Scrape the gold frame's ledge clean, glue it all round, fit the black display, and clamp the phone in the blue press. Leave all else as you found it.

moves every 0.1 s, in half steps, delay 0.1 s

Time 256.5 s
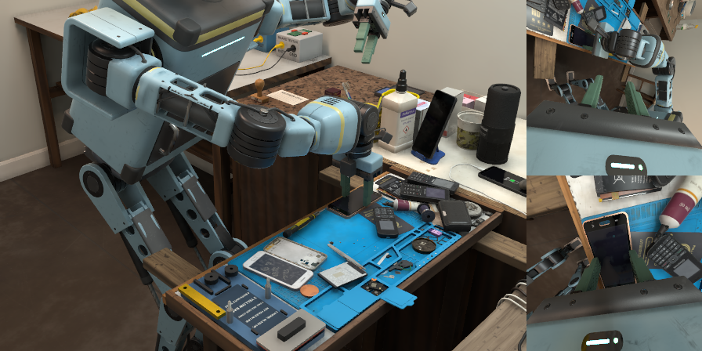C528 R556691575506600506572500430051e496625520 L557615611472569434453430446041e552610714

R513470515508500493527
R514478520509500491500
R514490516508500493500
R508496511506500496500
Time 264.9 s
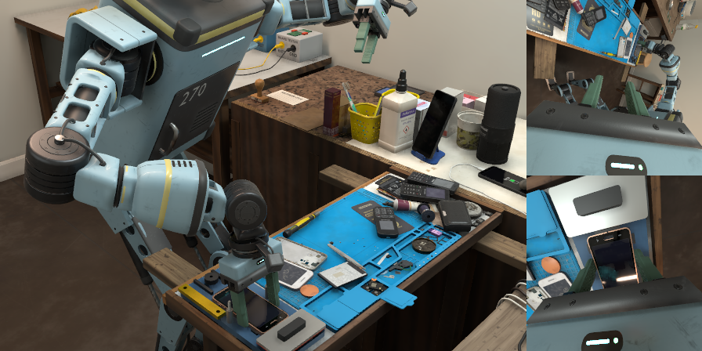C528 R498690469512598488428500430067e418615471 L557615611472569434453430446041e552610714

R499504502
hold
R500504500
hold
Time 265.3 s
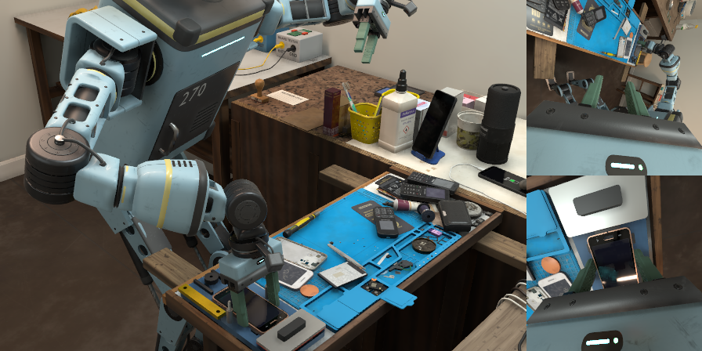C528 R498690470512598487428500430067e418615471 L557615611472569434453430446041e552610714

hold
R498504499499500502510
R498504499499500502509
hold
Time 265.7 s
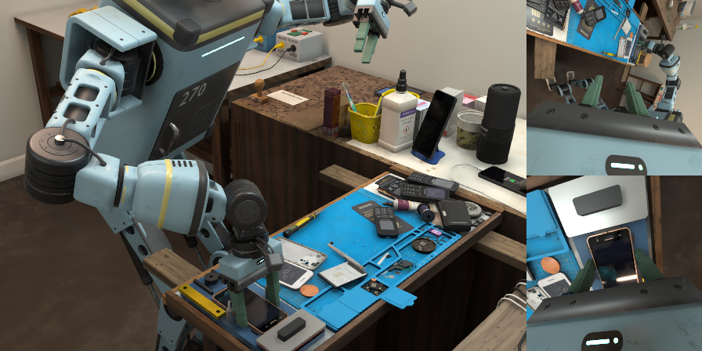C528 R498690469512598487428499430076e418615471 L557615611472569434453430446041e552610714

hold
R503494499
R504478497
R510456489500498500500
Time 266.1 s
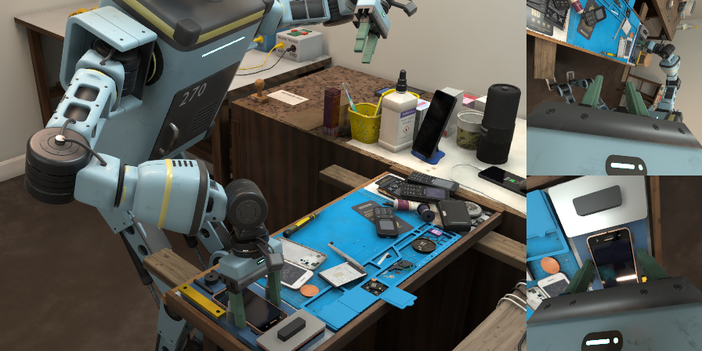C528 R499689469511599487428499430076e418615471 L557615611472569434453430446041e552610714

R518438482501496498500
R521442479499488497496
R516466481500476496500
R512486484501466494497
